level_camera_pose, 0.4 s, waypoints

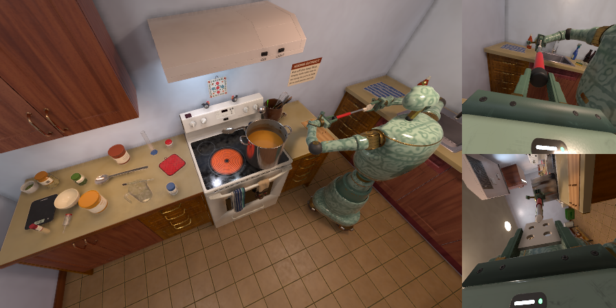R 1149 1024 1283, -94 0 -34, 1 100 0, 63. L 804 1025 1154, 93 0 36, 36 0 -93, 32. Base. Camera 1234, -3 79 62, 100 3 0
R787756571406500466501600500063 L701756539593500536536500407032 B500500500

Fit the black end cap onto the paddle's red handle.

R786756570406499465499600500053 L706756540594500535535500406001
